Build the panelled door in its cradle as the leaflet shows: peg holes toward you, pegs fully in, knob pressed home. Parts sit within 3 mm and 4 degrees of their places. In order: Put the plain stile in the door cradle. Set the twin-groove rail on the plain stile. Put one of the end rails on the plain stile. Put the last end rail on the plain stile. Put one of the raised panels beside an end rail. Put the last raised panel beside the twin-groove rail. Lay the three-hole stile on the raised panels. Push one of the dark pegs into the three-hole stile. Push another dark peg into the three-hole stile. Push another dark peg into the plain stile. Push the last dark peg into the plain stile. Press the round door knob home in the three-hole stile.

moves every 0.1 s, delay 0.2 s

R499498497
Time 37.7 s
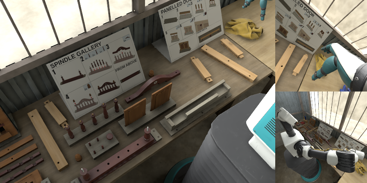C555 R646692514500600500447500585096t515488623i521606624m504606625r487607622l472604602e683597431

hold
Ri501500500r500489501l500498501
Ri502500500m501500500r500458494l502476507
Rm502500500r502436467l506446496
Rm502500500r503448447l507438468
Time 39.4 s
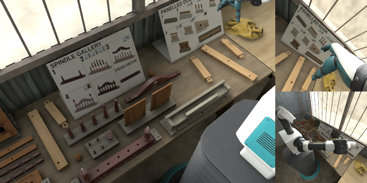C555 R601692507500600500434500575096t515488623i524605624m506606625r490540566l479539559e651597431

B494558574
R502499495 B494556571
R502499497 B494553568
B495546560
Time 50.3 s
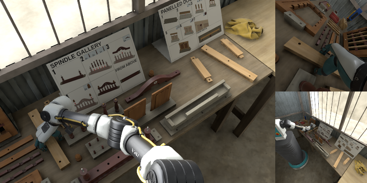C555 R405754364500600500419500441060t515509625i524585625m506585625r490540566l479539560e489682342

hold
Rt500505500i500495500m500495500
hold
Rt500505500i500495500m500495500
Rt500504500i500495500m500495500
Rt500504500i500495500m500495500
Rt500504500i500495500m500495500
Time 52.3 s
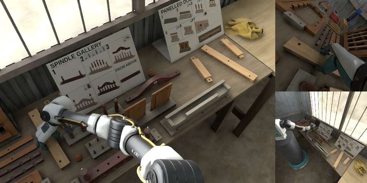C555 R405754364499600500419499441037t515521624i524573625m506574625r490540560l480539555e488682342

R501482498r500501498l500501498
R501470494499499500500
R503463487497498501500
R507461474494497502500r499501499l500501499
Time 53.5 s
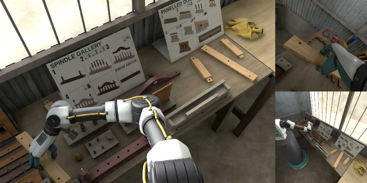C555 R413728328492595470435473429037t516520624i523572625m506573626r490543556l478542551e509673356

R507481439486491517500
R510478440486493517500
R512475443486494515500
R515470447486496512500
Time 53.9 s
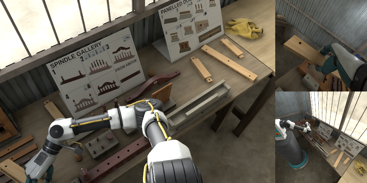C555 R416720302479584450454446429037t516520625i523572625m506573626r490543556l478542551e513678354

R516467452486497509500
R516467460487498506500
R514470467488498504500
R511477476491499502500t501534489m500484494
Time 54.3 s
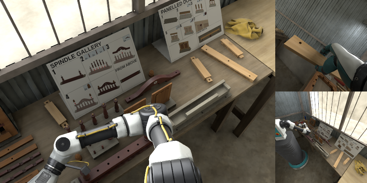C555 R422708281470569434467427440037t516520625i523572625m506573626r490543556l478542551e516680352

R507484484494500501500
R503491491497500501500
R501496496
hold
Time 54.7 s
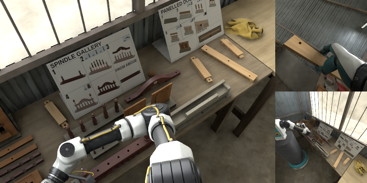C555 R426699273469560426470420448037t516520625i524572625m506573625r490543556l478542551e518679353

hold
hold
hold
R499499498
hold
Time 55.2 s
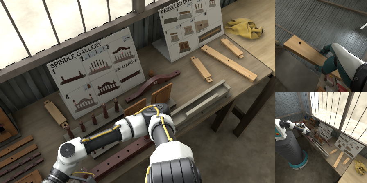C555 R426699273469559426470420448037t516520625i524572625m506573625r490543556l478542551e518679353

R499499498
hold
hold
hold
Rt500534488i498483496 B499499498
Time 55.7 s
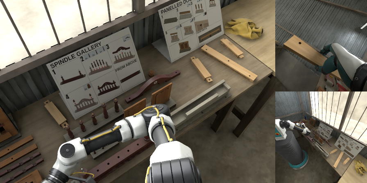C555 R426699272469559426470420448037t516520625i524572625m506573625r490543556l478542551e518680352

B497496494
B495493489
B492490484
B490487480
B488484476
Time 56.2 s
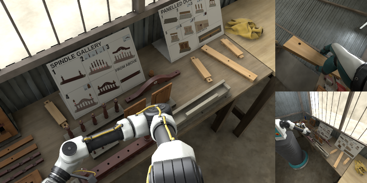C555 R427700277467559427469420449037t514520624i523572625m506573625r490543556l478542551e523680355

B486482472
B484479467
R501498498 B482478464
B480475461
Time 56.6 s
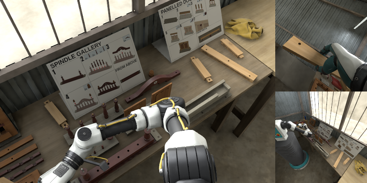C555 R435700292461559429465420452037t514520624i523572625m506573625r490543556l478542551e537680363

B478473458
B477472454
B475470451
B475469450
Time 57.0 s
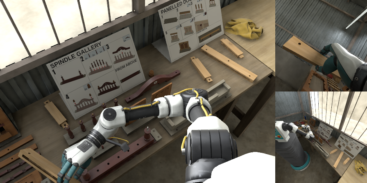C555 R450700315453559435459420456037t514520624i523572625m506573625r490543556l478542551e562680373

B473467447
B472466446
Rt503535488i499484496m499483493 B472465445
B471465443
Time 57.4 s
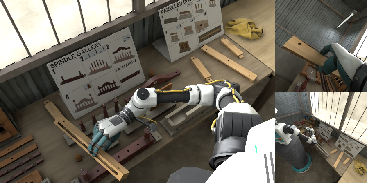C555 R473700340443559443453420463037t514520624i523572625m506573625r490543556l478542551e592680381

B470465443
B471465443
B471465443
B471465444
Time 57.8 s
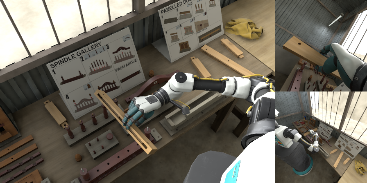C555 R502700364435559453448420472037t515520624i524572625m506572625r490543556l478542551e627680384

B471465444
B473466446
B473467448
B474469450
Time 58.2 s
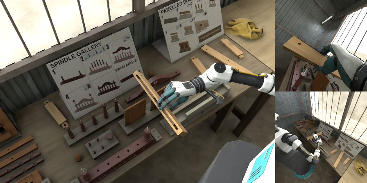C555 R535699382427559465444420481037t515520624i524572625m506572625r490543556l478542551e661680381

B475470452
B477471454
B479473457
B480476461
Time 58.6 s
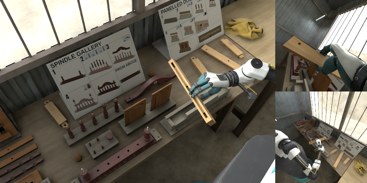C555 R566699393423559476441420489037t515520624i524572625m506572625r490543556l478542551e689680373

B482478464
B484480468
B486482472
B488485476
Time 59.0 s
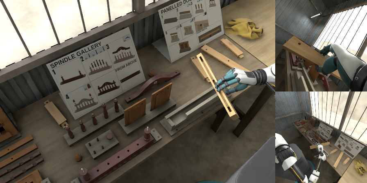C555 R591699399421559485441420496037t515520624i524572625m506572625r490543556l478542551e710680365

B491487480
B493490485
B495493490
B497496494
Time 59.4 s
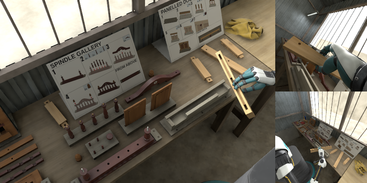C555 R606699401420559491440420500037t515520624i524572625m506572625r490543556l478542551e721680360

hold
hold
R491511504501501507500
R485523508501502516500
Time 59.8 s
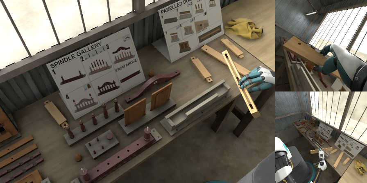C555 R609699401420559492440420501037t515520624i524572625m506572625r490543556l478542551e723680359

R478534508502503523500
R472537507503505526500
R467539503503507525500
R464537500504509523500
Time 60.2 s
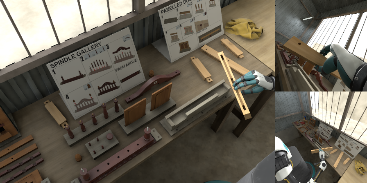C555 R602709404408539496461408501037t515520624i524572625m506572625r490543556l478542551e703700350

R466533497504510519500
R470529496503511515500
R477522496502509510500
R483516496501507506500
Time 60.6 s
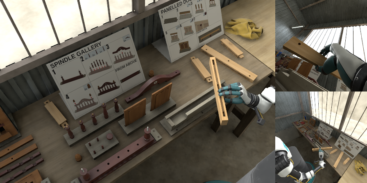C555 R588722404401508509492400500037t515520624i524572625m506572625r490543556l478542551e678708347

R490508498500504503500
hold
hold
hold
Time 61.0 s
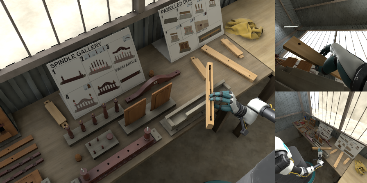C555 R582728404402499518501400500037t515520624i524572625m506572625r490543556l478542551e669709348

hold
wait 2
R500499499
R502499499
hold
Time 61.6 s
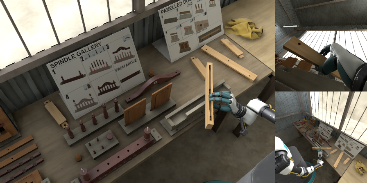C555 R582728404402500518500400500037t515520624i524572625m506572625r490543556l478542551e670709348

hold
hold
R500503499500501500500
R501507499500502500500
R501509499500502501500
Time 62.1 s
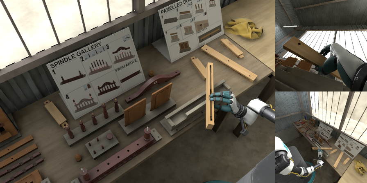C555 R583729404402500518500400500037t515520624i524572625m506572625r490543556l478542551e670709348

R501507499500501501500
R500504500
hold
hold
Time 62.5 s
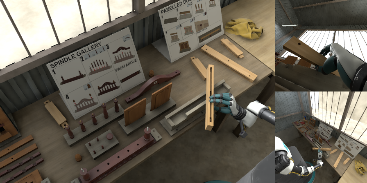C555 R584732404402499520501400501037t515520624i524572625m506572625r490543556l478542551e668708350

hold
R500499499
R500500499
R500502499
R499502499
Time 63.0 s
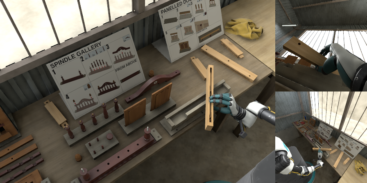C555 R584733404402499520501400501037t515520624i524572625m506572625r490543556l478542551e668708350

R499501499
hold
hold
hold
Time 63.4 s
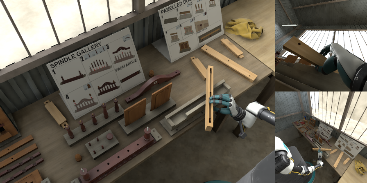C555 R584734404402499520501400501037t515520624i524572625m506572625r490543556l478542551e667708351

R500499499500500500500t501518496i499492498m500492497
Rt499500500i500499500m500499500
Rt500498500i500502500m500502500
Rt500496500i500504500m500504500
Rt500491499i500511500m500511500r500499502l500499501
Ri500512500m500511500r500497503l500500503
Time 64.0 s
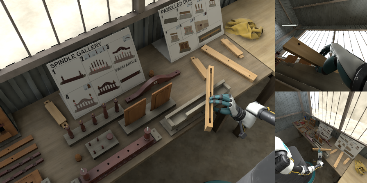C555 R584734404402499520501400501043t515517625i524574625m506575625r490543556l478542551e667708351

Rt500495500i500506500m500506500r500499505l500499504
Rt500500501m500501500r500499503l501497504
Ri500498500m500498500r500501505l501498505
Rt500502500r500499505
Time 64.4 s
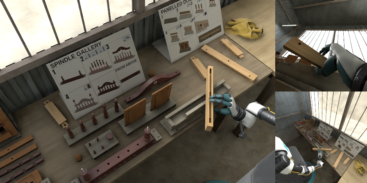C555 R584734404402499520501400501059t515509624i524583625m506584625r490541560l478540555e667708351

Rr500499505
Rl500500502
R504498498
R514498497
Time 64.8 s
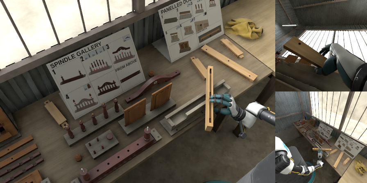C555 R584734404402499520501400501056t515511624i524582625m506582625r490540566l479539559e667708351

R524499496500497497500
R531500496500492493500
R531501499500487488500
R526502503500483482500
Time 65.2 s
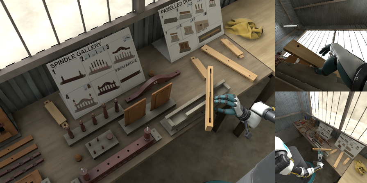C555 R592734403401503515497400501056t515512624i524582625m506582625r490540566l478539560e675708349

R518502505499480477500
R512503506499480474500
R508503506498483472500
R506502506497485470500
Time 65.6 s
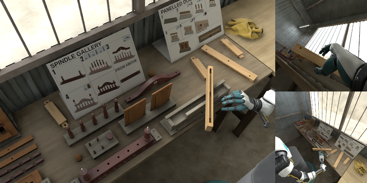C555 R601737403406532489468405497056t515511624i524582625m506582625r490540566l478539560e686705353

R506501505497488469500
R507499505497492467500
R507498504497496467500
R508496502497500467500
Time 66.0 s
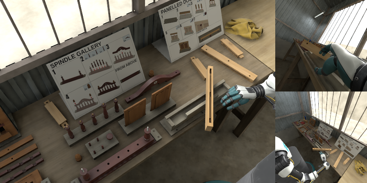C555 R605740405431568473432427492056t515511624i524582625m506582625r490540566l478539560e690702357

R509495500497505467500
R511493497497510468500
R512491494497515470500
R515491490497518472500
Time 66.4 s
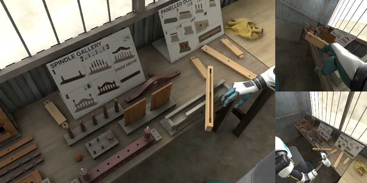C555 R610739406466590472406465499056t515511624i524582625m506582625r490540566l478539560e689703354

R518491488497521474500
R520492486496524478500
R520493486497524481500
R519494488497522484500
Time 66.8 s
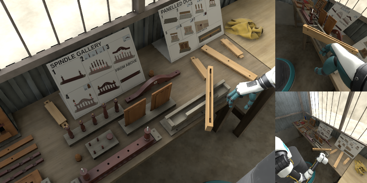C555 R619736402492596473404500528056t515511624i524582625m506582625r490540566l478539560e689707345

R516495490498519488500
R511497492498514492500
R507499495499508495500
hold
